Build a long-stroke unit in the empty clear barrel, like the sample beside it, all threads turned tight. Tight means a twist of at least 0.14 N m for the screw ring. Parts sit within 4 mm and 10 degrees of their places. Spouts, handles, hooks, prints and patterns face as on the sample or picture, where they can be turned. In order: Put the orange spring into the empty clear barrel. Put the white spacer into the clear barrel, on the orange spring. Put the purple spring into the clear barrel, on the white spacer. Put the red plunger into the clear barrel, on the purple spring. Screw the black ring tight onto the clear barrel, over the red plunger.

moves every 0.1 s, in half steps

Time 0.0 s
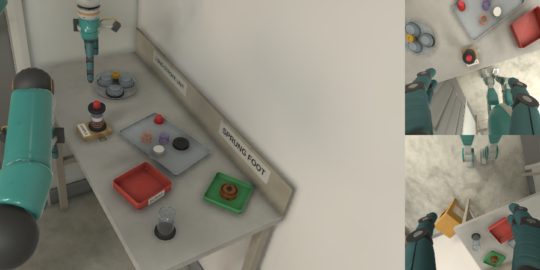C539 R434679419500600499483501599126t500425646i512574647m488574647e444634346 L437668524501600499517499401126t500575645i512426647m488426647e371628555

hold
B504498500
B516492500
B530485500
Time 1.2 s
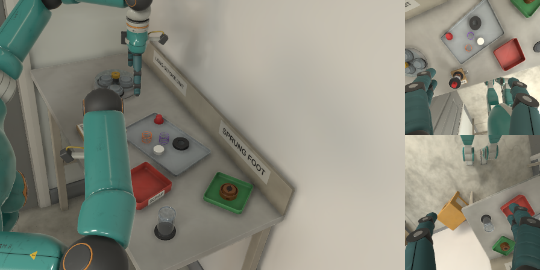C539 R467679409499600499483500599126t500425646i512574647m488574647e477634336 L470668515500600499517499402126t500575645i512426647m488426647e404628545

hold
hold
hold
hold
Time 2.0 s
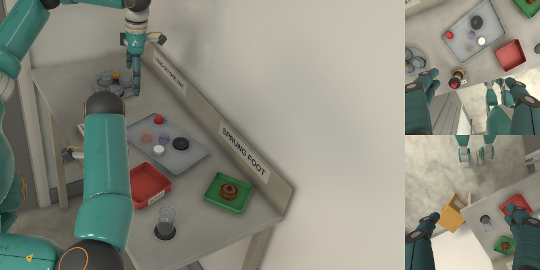C539 R467680410496600504489495599115t500433646i512565647m488565647e476635335 L470670515501600499520499402116t500567646i512434647m488434647e403629545

R518514504519524513500t500510499i500490499m500490499 L509530506500484500500t500490500i500511500m500511500
R521518505522526513500t500507500i500489500m500489500 L512536506500480500500t500493500i500511500m500511500
R522520506523526515500t500506500i500489500m500489500 L513540508500480500500t500494500i500511500m500511500
R522520506522526516500t500505500i500489500m500489500 L513542508500480500500t500495500i500511500m500511500
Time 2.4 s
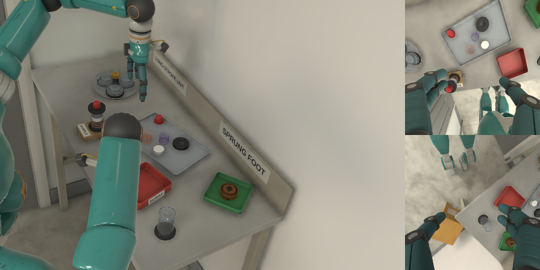C539 R471684411488597522510479597094t500442646i512553647m488553647e475641327 L472678517500600499534499406093t500558646i512447647m488447647e404630546

R522520506522526516500t500506500i500496500m500496500 L513544508500478500500t500494500i500511500m500511500
R521520505523526515500t500507500i500496500m500496500 L513544508502478499500t500493500i500511500m500511500
R519520506523526515500t500504500i500499500m500499500 L513544508502478499500t500492500i500511500m500511500
R518520504523526515500t500503501i500493500m500493500 L513542508500478500500t500491500i500510500m500510500
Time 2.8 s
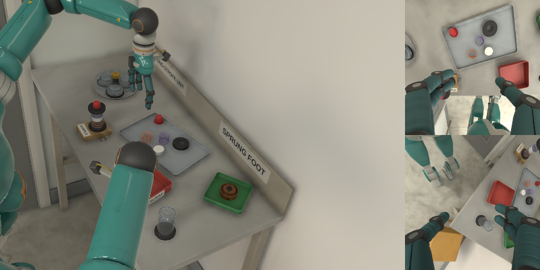C539 R476688413483590540532466589083t500448646i512548647m488548647e472648318 L475688519500600500550500413073t500550646i512460647m488460647e406632546

R520522503522526516500t500500499i500498500m500498500 L512542506500478500500t500491500i500505500m500505500
R520522503521526515500t500502500i500498500m500498500e480520465 L512540506500478500500t500491500i500504500m500504500e508500497
R520522503521526515500t500512499i500493500m500493500e480516465 L510540507500478500500t500492500
R518522504522526516500t500503500i500501500m500501500 L509536506500478500500t500499499i500503499m500503499
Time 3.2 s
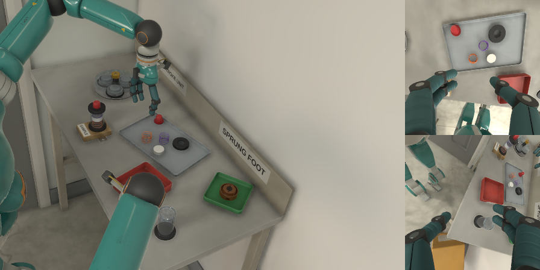C539 R480693414482580557552458574071t500454646i512543647m488543647e468653311 L478697520500600500563500423058t500540646i512465647m488465647e408633546

R520522503522526516500 L508538504500478500500t500492498i500509498m500509498
R518524501522526516500 L509542506502480499500t500498500i500501500m500501500
R517524503522526516500 L509544506502480499500t500491499i500505500m500505500
R517524503522526516500 L508548504500478500500t500499501i500496501m500496501
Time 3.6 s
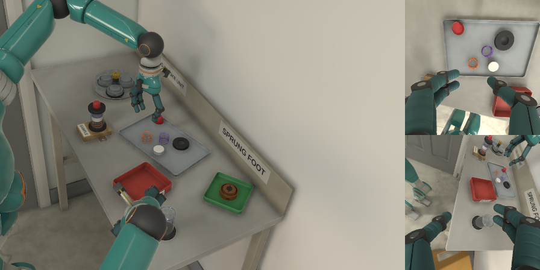C539 R484697416486567573571456555077t500452646i512546647m488546647e464658305 L480706521500600500575500434048t500534645i512469646m488469646e410635546

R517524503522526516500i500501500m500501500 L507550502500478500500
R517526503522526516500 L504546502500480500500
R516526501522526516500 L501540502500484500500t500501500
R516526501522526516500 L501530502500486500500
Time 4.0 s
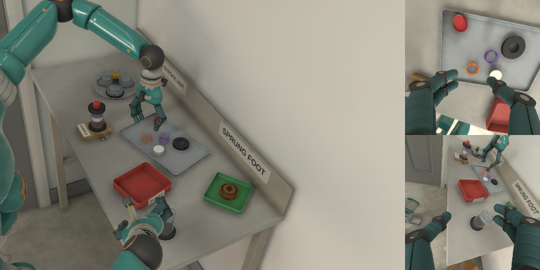C539 R487702416494553584585459533077t500452646i512547647m488547647e460663300 L481715522500600500583500445052t500535646i512466647m488466647e413637546

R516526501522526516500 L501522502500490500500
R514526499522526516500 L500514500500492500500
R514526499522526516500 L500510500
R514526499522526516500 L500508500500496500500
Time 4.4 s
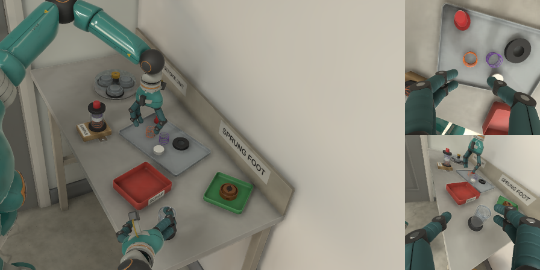C539 R491708417505539592594467509077t500452646i512547647m488547647e457669297 L481718522500600500586500449052t500535646i512466647m488466647e414638546

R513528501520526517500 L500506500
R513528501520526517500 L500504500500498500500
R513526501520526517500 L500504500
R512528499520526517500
